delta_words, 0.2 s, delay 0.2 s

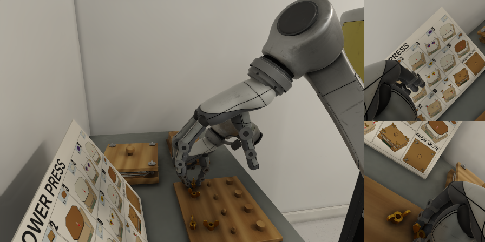R 40 425 629, 0 100 1, -100 0 -9, 11, tips 16 34 134, 26 61 135, 7 61 135, -11 44 71. L 63 197 356, 0 100 0, 100 0 5, 104, tips 9 10 133, 25 -112 135, 6 -113 135, -11 -113 131. Base. Camera 454, 1 33 94, 100 -2 0

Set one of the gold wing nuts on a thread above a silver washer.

R left 2 up 12 away 1 tipaway 0 close 11t501513497i499495498m499495497r500500495 L right 0 B500500500
